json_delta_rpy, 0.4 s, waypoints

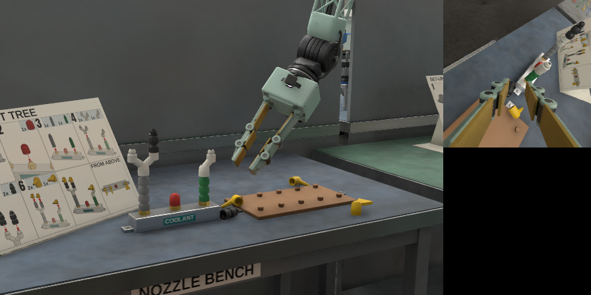R 483 731 935, -13 68 -72, 83 48 30, 37. Base. Camera -731 1467 1263, 86 -47 -21, -48 -88 1

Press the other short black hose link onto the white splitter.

{"arm": {"position": {"x": 1.1, "y": -6.1, "z": -66.0}, "rotation": {"roll": 7.2, "pitch": 10.6, "yaw": -7.3}}, "base": {"forward": 0.0, "left": -0.5, "turn_left": 0.0}}
